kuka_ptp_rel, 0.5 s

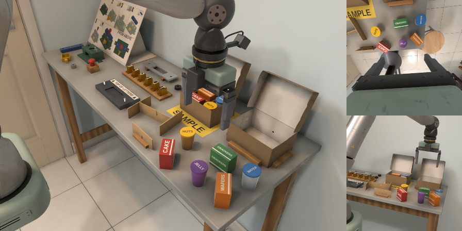R joints 34 21 -1 88 0 71 -35, 473 -300 247, 0 0 -100, 0 -100 0, 110. Torso joints 462. Base. Camera 97 -663 610, 50 64 -59, 79 -62 0

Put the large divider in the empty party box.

PTP_REL {A1 -0.02, A2 0.06, A3 0.01, A4 -0.06, A5 -0.01, A6 0.02, A7 0.03}
SET_base({forward 30.0, left 0.0, turn_left 0.00})
